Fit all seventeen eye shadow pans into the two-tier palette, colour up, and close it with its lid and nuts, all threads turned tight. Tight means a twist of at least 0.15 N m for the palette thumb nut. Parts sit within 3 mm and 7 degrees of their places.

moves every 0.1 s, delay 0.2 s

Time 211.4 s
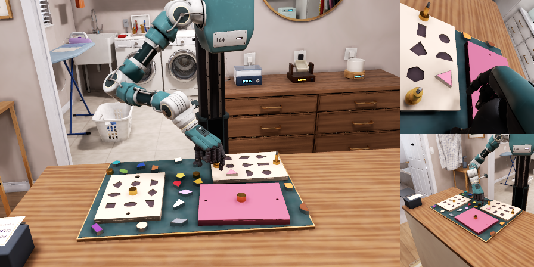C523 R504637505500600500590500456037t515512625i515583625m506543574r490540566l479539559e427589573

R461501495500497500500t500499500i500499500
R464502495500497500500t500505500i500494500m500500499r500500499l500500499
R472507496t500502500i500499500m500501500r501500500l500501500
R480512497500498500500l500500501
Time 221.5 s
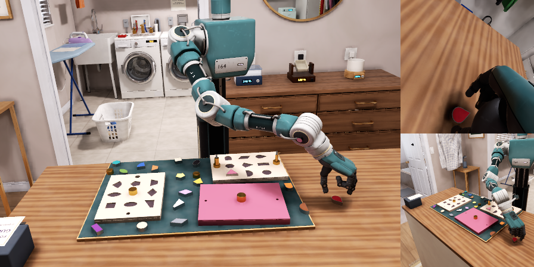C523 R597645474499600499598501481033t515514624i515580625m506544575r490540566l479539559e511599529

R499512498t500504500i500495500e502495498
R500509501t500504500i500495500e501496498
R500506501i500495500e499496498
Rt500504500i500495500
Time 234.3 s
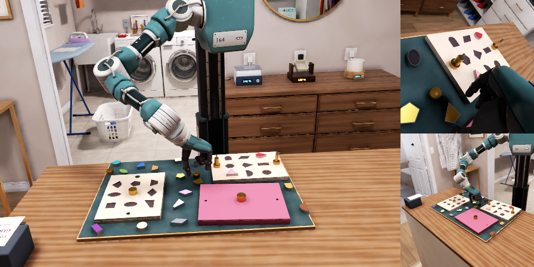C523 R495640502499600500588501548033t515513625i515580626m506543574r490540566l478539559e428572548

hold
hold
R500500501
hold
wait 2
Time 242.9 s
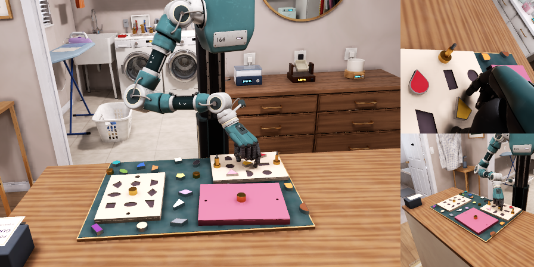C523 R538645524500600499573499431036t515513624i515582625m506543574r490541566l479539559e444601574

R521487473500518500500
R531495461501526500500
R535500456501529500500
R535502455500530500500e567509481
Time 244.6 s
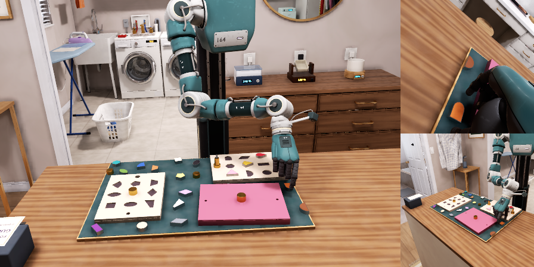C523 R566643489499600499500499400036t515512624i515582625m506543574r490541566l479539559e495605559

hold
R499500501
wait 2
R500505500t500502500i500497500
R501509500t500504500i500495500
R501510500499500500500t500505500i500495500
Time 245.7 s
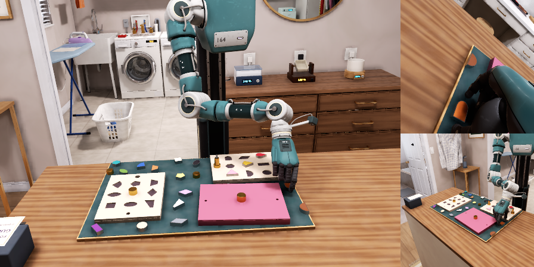C523 R566646489499600498500498400029t515516625i515576625m506543574r490541566l479539559e495605560

Rt500504500i500495500
Rt500504500i500495500
Rt500505500i500495500
Rt500505500i500495500
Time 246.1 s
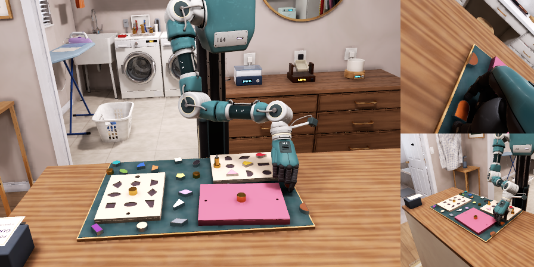C523 R566647489499600498500498400021t515521625i515570625m506543574r490541566l479539559e495605560

Rt500505500i500495500
Rt500503499i500496499r500500499
Rt501507498i501492498m500500498r500500497l500501498
Rt501508498i501491498m500500497l501500497
Rt501510498i501491498m500500497r500500497l501501497
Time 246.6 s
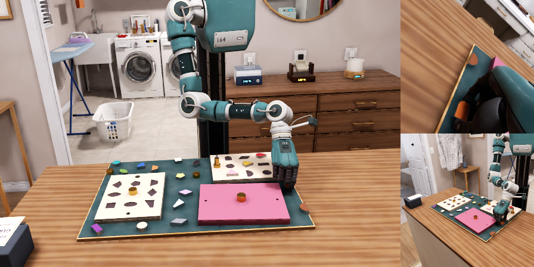C523 R566647489499600498500498400016t515524625i515567626m506543574r490541566l479539559e495605560

Rt500510498m500500497r500500497l501501498
R499497501m500500497l501501498
R498486502500497500500m500500497r500500497l500500498
R496477505500492500500
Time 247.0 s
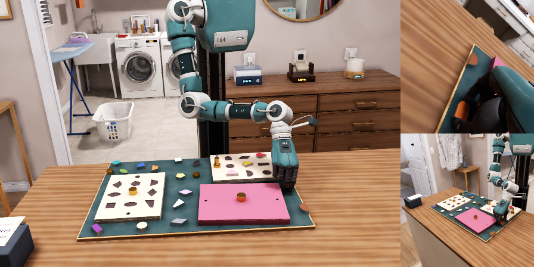C523 R566647489499600498500498400016t515525624i515566626m506544570r490541562l479540556e495605560

R490477511500479500500m500500497r500501497l500500498e467500494
R483485518500466500500e448498494
R479492523500459500500m500500497r500501497l500501498e439494494
R479497524500457500500e440488492
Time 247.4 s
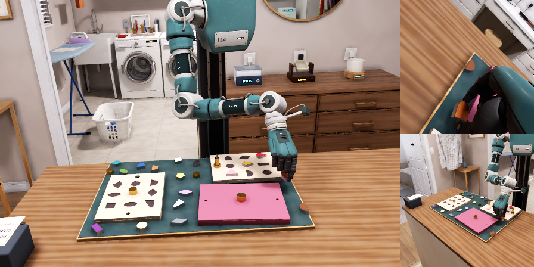C523 R563639492499600498521498402016t515525624i515566626m506544567r490541559l479540553e489606559

R481499524500456500500m500501498r500501498e443482489
R482499524500456500500
R482500525501456499500m500501498l500501499
R481500525501456499500
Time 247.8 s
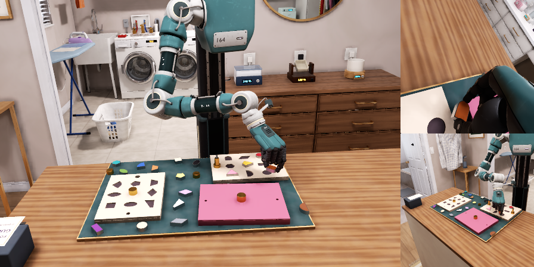C523 R554638502499600498573500432016t515525624i515566626m506544564r490542557l478541552e465602555

R481500525501456500500
R482500524500456500500
R482501524500457500500
R481501525501457500500
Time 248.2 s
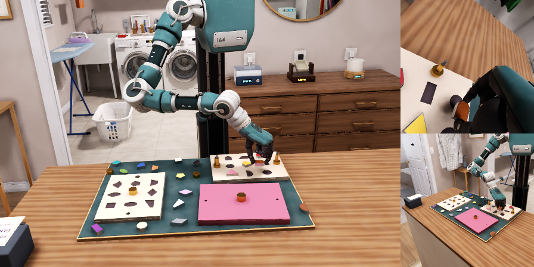C523 R545638512499600498599501488016t515525624i515566626m506545562r490542556l478542551e449591549

R481501526501456500500
R481501525501456500500
R481501525501456501500
R481501525501456501500
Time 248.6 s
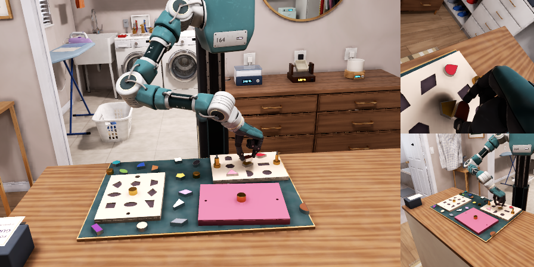C523 R537638522499600498588502548016t515525624i515566626m506545562r490542556l478542551e445584544

R481501525501457501500
R482502525501458501500
R483503523500461501500
R486506519500467500500
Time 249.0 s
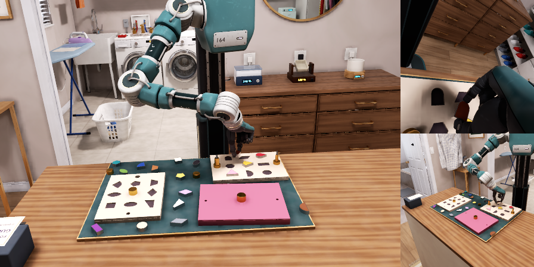C523 R528638531499600499544501590016t515525624i515566626m506545562r490542556l478542551e448581540

R491512512500478500500
R496516507501489501500
R499512504501496501500
R500505502
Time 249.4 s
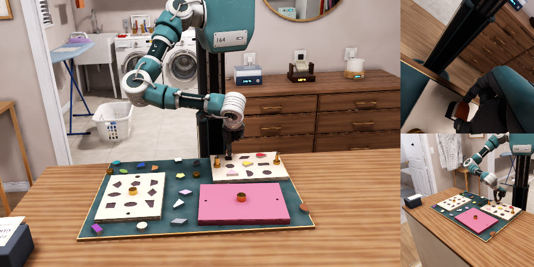C523 R522641537499600499504501600016t515525624i515566626m506545562r490542556l478542551e451581538

hold
hold
R500504501
R500507502499500501500
R500506503
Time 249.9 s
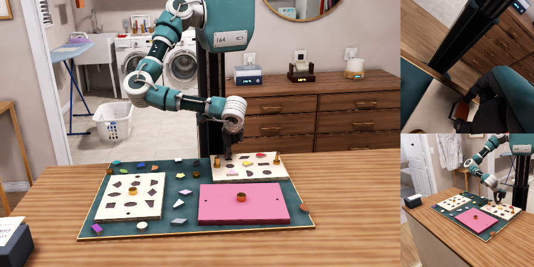C523 R522643538499600500502500600016t515525624i515566626m506545562r490542556l478542551e452582538

R500503502
hold
R500502500
R501502500
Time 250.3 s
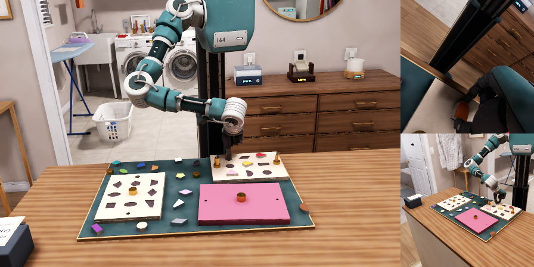C523 R522645538498600499502501600016t515525624i515566626m506545562r490542556l478542551e452583538

hold
R502501501
R501501502
hold
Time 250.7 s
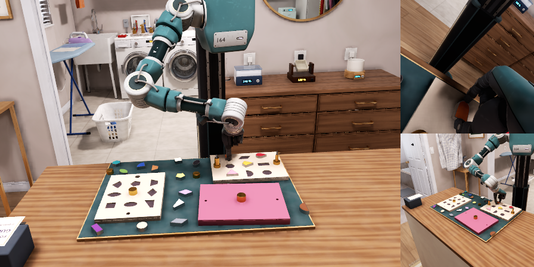C523 R522645538498600499502501600016t515525624i515567626m506545562r490542556l478542551e452583538

R500501501
hold
Rt502509498r499501500
hold
hold
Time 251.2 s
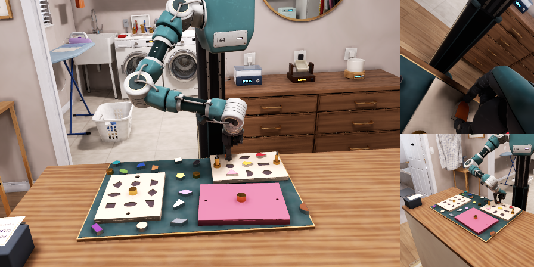C523 R522645538498600499502501600016t515525624i515567626m506545562r490542556l478542551e452583538

hold
hold
R502502501
hold
hold
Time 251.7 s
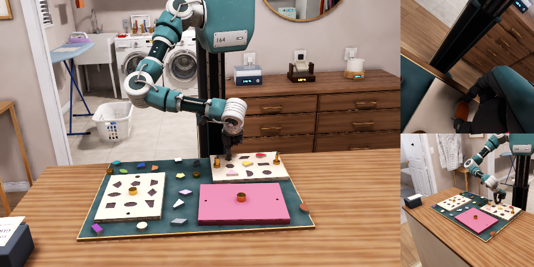C523 R522645538498600499502501600016t515525624i515566626m506545562r489543556l478542551e452583538

hold
Rt500505499i500495499
Rt499500500i500499500
Rt500499500i500501500
Rt500499500i500502500
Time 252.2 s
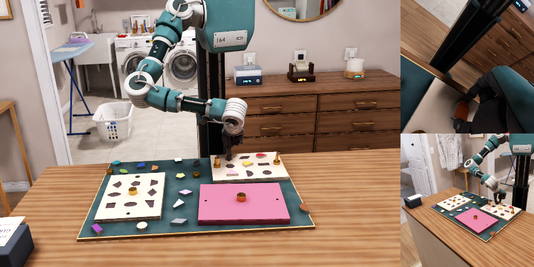C523 R522645538498600499502501600016t515524624i515566626m506545562r489543556l478542551e452583538

Rt500499500i500503500
Rt500498500i500504500
Rt500492500i500512500m500499504r500498503l500499503
Rt500490500i500517500m500499506r500499503
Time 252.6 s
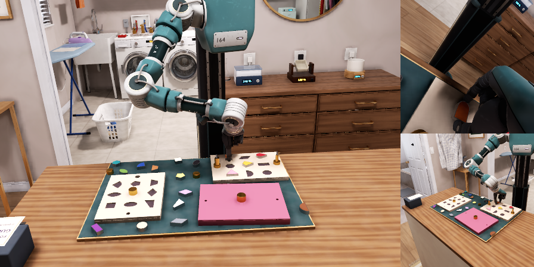C523 R522645538498600499502501600019t515522624i515567625m506545562r489543556l478542551e452583538

Rt500493500i500517500m500501507r500498506l501498506
Rm500500506l501499503
Ri500499500m500500505r500500504l500500503
Ri500495500m500499504r500500502l500500502
